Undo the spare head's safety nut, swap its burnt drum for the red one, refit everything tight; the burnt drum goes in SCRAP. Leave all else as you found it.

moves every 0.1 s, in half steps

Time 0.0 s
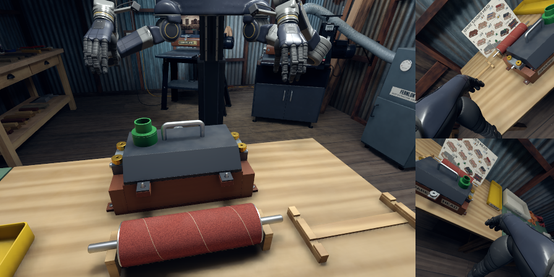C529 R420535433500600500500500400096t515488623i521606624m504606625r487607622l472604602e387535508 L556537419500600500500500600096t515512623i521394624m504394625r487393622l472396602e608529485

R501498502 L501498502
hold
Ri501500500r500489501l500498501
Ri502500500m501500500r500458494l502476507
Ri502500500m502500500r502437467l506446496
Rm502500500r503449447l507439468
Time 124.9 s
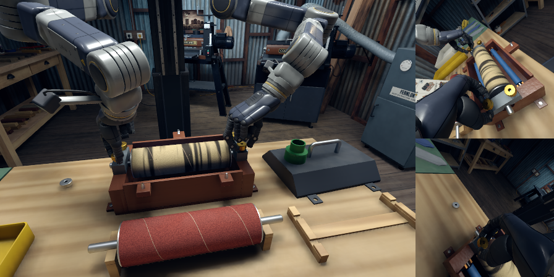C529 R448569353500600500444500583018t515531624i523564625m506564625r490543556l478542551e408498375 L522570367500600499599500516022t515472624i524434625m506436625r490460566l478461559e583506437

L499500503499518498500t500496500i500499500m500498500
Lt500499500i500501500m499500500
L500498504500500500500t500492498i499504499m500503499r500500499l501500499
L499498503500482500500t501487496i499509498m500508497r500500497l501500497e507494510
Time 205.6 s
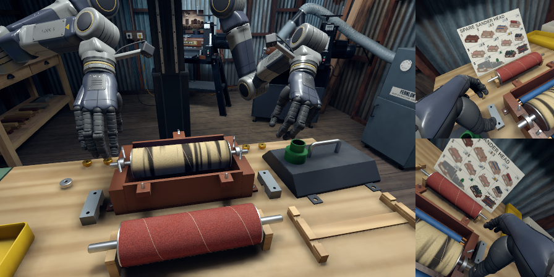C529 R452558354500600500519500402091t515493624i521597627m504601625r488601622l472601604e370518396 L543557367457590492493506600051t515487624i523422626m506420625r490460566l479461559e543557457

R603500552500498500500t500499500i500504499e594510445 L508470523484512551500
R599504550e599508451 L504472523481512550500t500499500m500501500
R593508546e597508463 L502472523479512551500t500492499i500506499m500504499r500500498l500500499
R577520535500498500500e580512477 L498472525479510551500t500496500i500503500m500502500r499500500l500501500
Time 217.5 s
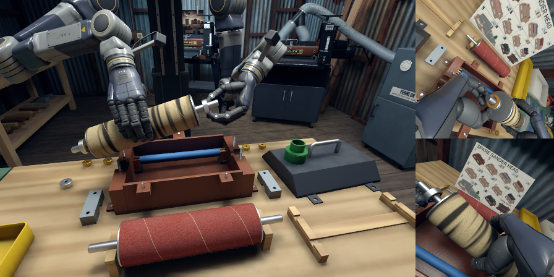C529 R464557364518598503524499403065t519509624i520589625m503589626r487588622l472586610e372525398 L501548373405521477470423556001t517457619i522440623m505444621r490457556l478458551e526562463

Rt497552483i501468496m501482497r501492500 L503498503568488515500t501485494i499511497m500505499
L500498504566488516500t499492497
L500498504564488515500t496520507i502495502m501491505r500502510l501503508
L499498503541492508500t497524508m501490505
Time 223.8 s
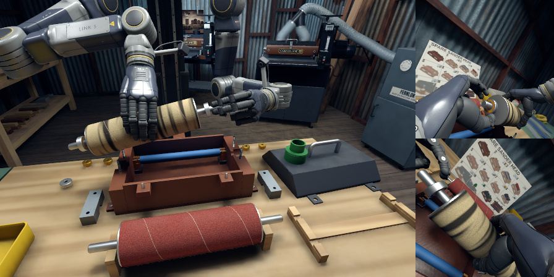C529 R465557365491600497523499403065t515508624i521588625m504589626r487589622l473585609e386518386 L504548371404520483491537593039t515479624i524425625m506425625r490460565l479461559e517563471

L472504497499500498500m500499500
L485502500
hold
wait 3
Rt503553483m501481496r500492499l499499501 Lt500496500i500504500m500503500
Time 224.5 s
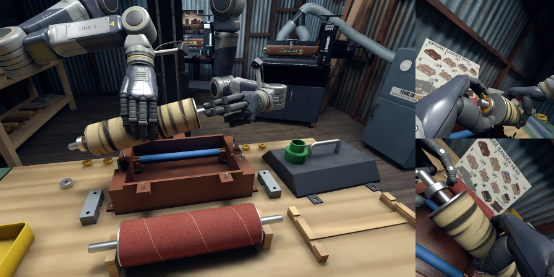C529 R465557365491600497523499403065t515508624i521588625m504589626r487589622l473585609e386518386 L501548371404521483491537593045t515483624i524423625m506423625r490460566l479461559e516563472

Lt500488500i500512500m500511500
Rl499497501 Li500512500m500511500
Lt500490500i500506500m500510500
Rr500491500l500498500 Lt501496499i499503499m500501499r500500499
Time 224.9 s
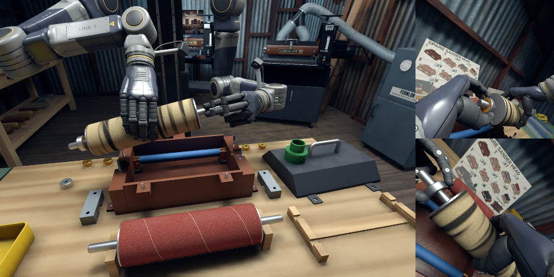C529 R465557365491600497523499403065t516508624i521588625m504589626r487589622l472585609e386518386 L501548371404521482491537593030t515476625i524432626m507432626r490460566l479461559e516563472

Lt502484495i499508497m499506497r500500497l500499498
Lt503473491i498514496m499511495
Lt503470489i498516495m499513495r500500497l501500497
Lt503470490i498517495m500515495r500500497l501499498
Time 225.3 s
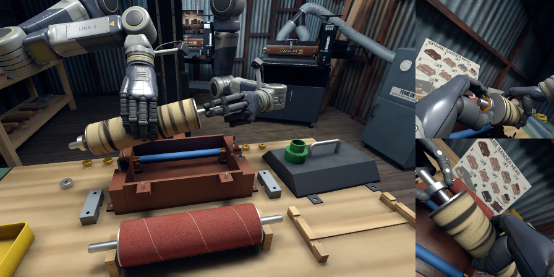C529 R465557365491600497523499403065t516508624i521588625m504589626r487589622l472585609e386518386 L501548371404521483491537593027t515474624i524432625m505432625r490460563l479461557e516563472

Lr500500497l501499498
Li497517495r500500497l500500498
Lt503471489r500500497l500500498
Rt501553483l501498500
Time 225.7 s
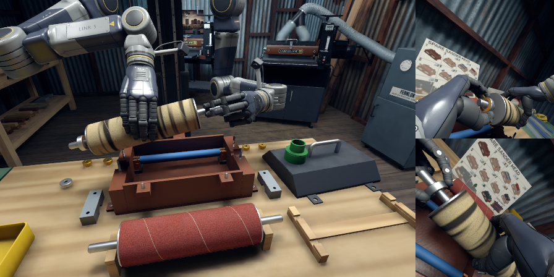C529 R465557365491600497523499403065t516508624i521588625m504589626r487589622l472585609e386518386 L501548371404521483491537593027t515474624i524433626m506432625r490460559l479460554e516563472

Lr500499497l500499498
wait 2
L500498504517496503500r499499499l500499499
L502498504538492507500
L502498504552488509500
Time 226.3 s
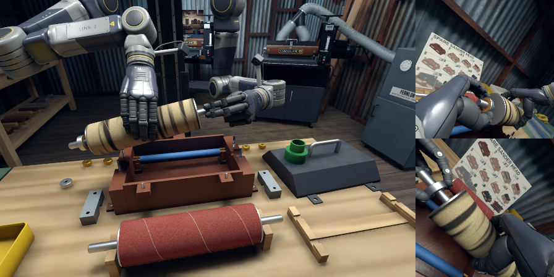C529 R465557365491600497523500403065t516508624i521588625m504589626r487589622l472585609e386518386 L501548371404521483488523597027t512474624i524433625m506432625r490458557l478458552e514563473

L504498505562486511500m499515494r500499499l500500499
L504496505565486512500
L505496502567486512500t511471490m499516493r500499499
R499492503498502501500 L505498502567484512500
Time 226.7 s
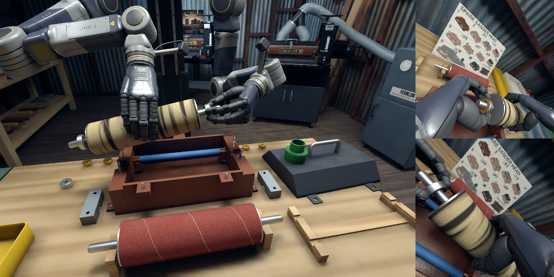C529 R465557365491600498523500403065t516508624i522588625m504589626r488589622l473585609e386518386 L501548371404521483478475594026t508474623i524435625m506431626r490458556l478458551e517563471

L504498505567484512500t513471490i498514495e566496470
Rt500553483i498470496r501492500l501499500 L504498505569486513500
L504500505569486513500t513470489
R498490501 L503498503567486512500
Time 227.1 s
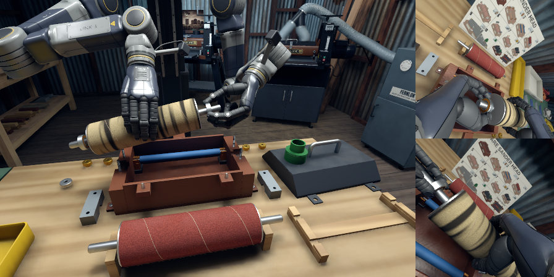C529 R465557365491600498523500403065t515508624i521588625m504589626r488589622l473585609e386518386 L502548371404521482473431567026t510474624i525435625m506431625r490457556l478458551e531562464

L503498503568486511500
L502498504569486513500
L502496505569486513500t512470489i497515495
L502496505568486511500
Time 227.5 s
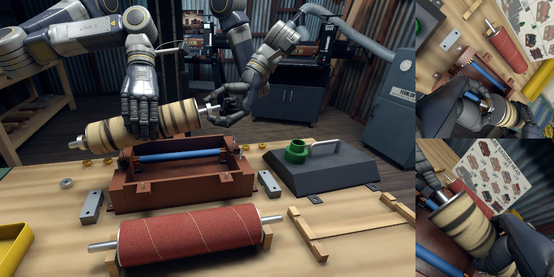C529 R465557365491600498523500403065t515508624i521588625m504589626r488589622l473586608e387518386 L502548371404521482475406522026t512474624i525435625m506432625r490457556l478458551e544556451

L502496504567486512500e547458444
L502498504567486513500e557450452
L502498505567486513500e560446458
L504496505558488511500e552450465
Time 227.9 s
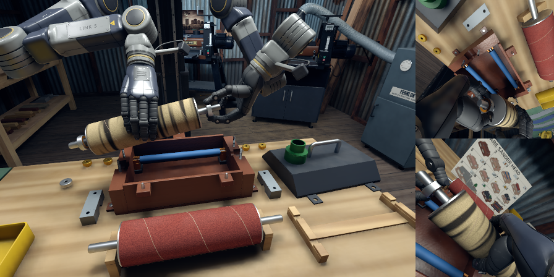C529 R465557365491600498523500403065t515508624i521588625m504589626r488589622l473586608e386518386 L502548371404522482484406471027t514474624i525434625m506432625r490457556l478458551e555547441

L504496505544492509500e543456474
Rr500492500l500498501 L502496505510500502500e538468496
L502496505474506496500e528486518
L502496505451512494500
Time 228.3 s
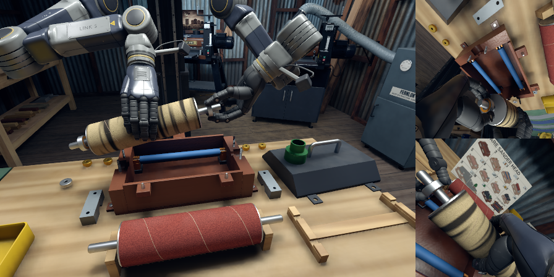C529 R466557365491600498522500403065t515508624i521588625m504589626r488589622l473585609e386518386 L502548371404522482486408464027t517475624i524434625m506433625r490457556l478458551e563541441

L502498505439514490500
L503498503434514490500t502469489m500512495
L503496503433516488500e485530555
L503496503433516487500t494470489i497517494
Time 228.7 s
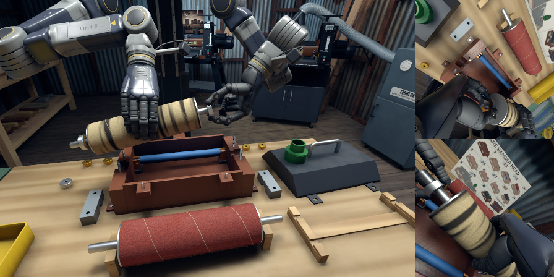C529 R465557365491600497522499402065t516508624i521588625m504589626r488589622l473585609e387518386 L502548371404521482477403511024t526473624i524434625m505435624r490457556l478458551e560547452

L504496505431516487500t491472489e451544562
L504496505432516489500t489472490
L502498505432514489500t488472490
L503498503431514487500
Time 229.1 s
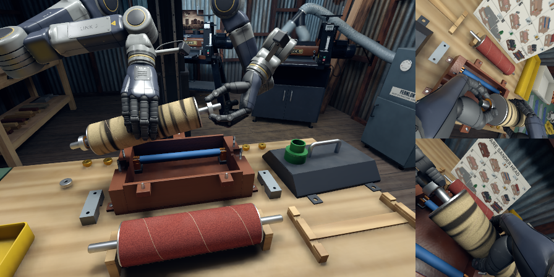C529 R466557365491600497523499403065t516508624i521588625m504589626r488589622l473585609e387518386 L503548371404521483473423558024t526473624i523434625m505435624r490457556l478458551e547556465

L503498503431516487500t487472489i499516495
L503498503431516487500e405526538
L503498503431514487500
L504498505431514487500t490472489m501514494
